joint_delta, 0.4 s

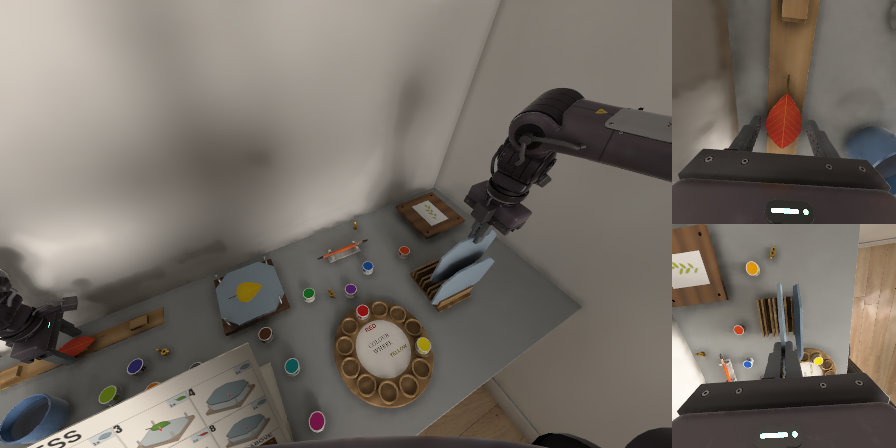R joints 121 57 -126 95 -79 15 12, 496 -353 254, 0 0 -100, -93 -37 0, 4. L joints 73 71 -113 51 -54 19 10, 383 651 26, 0 0 -100, -92 -40 0, 65. Torso joints 800. Base. Camera 135 -3 710, 68 -4 -74, -6 -100 0

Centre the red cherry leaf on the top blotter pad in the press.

R500500500500500500500496 L500500500501500500500485 B500500500
